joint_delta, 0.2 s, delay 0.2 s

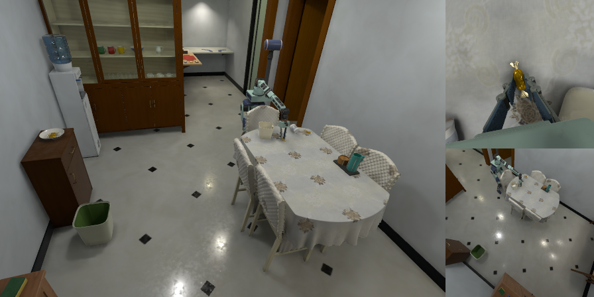R joints 8 86 43 26 -45 63 1, 792 17 799, 21 3 -98, 16 -99 0, 24. Torso joints 364. Base. Camera 2699 -1173 2031, -80 23 -55, 24 97 6

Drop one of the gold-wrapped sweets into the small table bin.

R516421499538522548511498 B500500500
